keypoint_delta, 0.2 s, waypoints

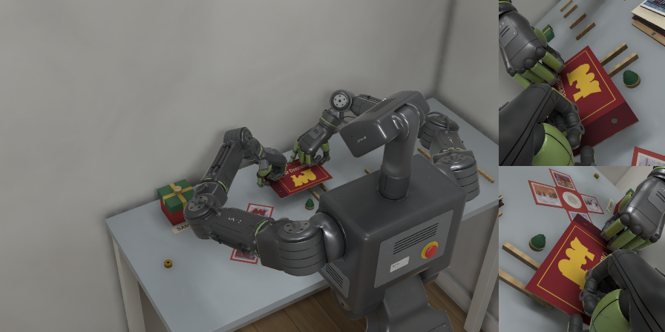R 186 1398 1656, 0 100 -2, -86 -1 -52, 3, tips 17 19 108, 19 31 83, 6 43 75, -10 40 66, -28 98 106. L 66 1398 1589, 2 100 1, -86 2 -51, 0, tips 17 -22 108, 19 -31 83, 6 -43 74, -10 -40 66, -22 -40 59. Base. Camera 2250, 0 64 77, 100 0 0

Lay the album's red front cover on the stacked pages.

R500496493495500500503500504t499503498i500501501m500500499r500500500l500500500 L506496496504499504496500499t500498499i500500500m500500499l500500499 B460500499
